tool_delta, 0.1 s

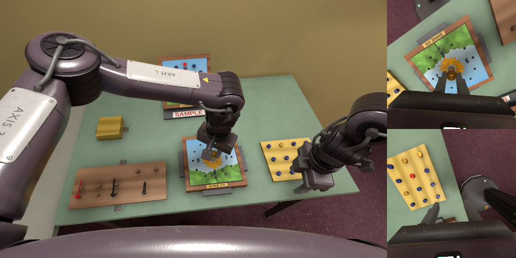R 302 542 186, 0 100 0, -13 0 -99, 60. L 68 577 290, 0 100 1, -88 0 48, 23. Base. Head 0 56. Camera 658, 0 83 56, 100 0 0

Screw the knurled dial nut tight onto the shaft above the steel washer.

R500500500 L500500507500500500497 B500500500
